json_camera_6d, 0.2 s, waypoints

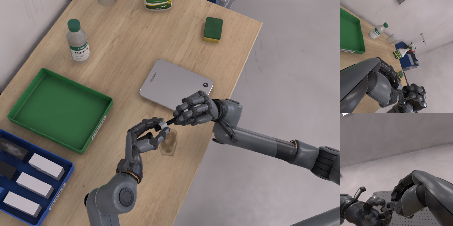R 27 16 1064, -88 34 -34, 10 -57 -82, 7, tips 17 37 123, 25 61 124, 6 61 123, -14 43 57. L -20 38 1047, 83 -47 30, 54 55 -64, 12, tips 17 -34 122, 25 -63 124, 6 -62 123, -13 -40 64. Camera 1223, 8 -44 -89
{"right": {"position": [0.027, 0.016, 1.064], "rotation": [0.470, 0.749, -0.466, 0.097, -0.569, -0.817], "gripper": 0.007, "thumb": [0.017, 0.037, 0.123], "index": [0.025, 0.061, 0.124], "middle": [0.006, 0.061, 0.123], "ring": [-0.014, 0.043, 0.057]}, "left": {"position": [-0.020, 0.038, 1.047], "rotation": [-0.137, -0.692, -0.709, 0.536, 0.550, -0.641], "gripper": 0.012, "thumb": [0.017, -0.034, 0.122], "index": [0.025, -0.063, 0.124], "middle": [0.006, -0.062, 0.123], "ring": [-0.013, -0.040, 0.064]}}

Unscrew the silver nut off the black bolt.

{"right": {"position": [0.025, 0.016, 1.066], "rotation": [0.415, 0.909, -0.039, 0.348, -0.198, -0.916], "gripper": 0.000, "thumb": [0.019, 0.058, 0.114], "index": [0.025, 0.050, 0.119], "middle": [0.005, 0.052, 0.119], "ring": [-0.013, 0.043, 0.057]}, "left": {"position": [-0.021, 0.038, 1.048], "rotation": [-0.218, -0.773, -0.596, 0.509, 0.430, -0.745], "gripper": 0.000, "thumb": [0.020, -0.058, 0.112], "index": [0.024, -0.047, 0.119], "middle": [0.006, -0.049, 0.117], "ring": [-0.013, -0.040, 0.061]}}
